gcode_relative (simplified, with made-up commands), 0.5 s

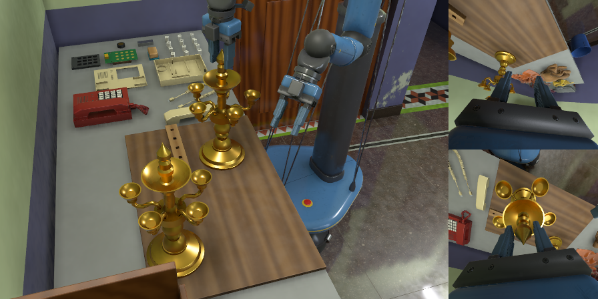R 538 209 358, -1 0 -100, -39 92 0, 41. L 467 439 269, 57 33 -75, -50 87 0, 48. Base. Camera 978 1153 955, -32 -68 -66, -90 43 0

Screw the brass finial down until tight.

T1 G91 G1 X-0.2 Y0.3 Z0.4 A0.6 B0.3 C63.4 S41.3
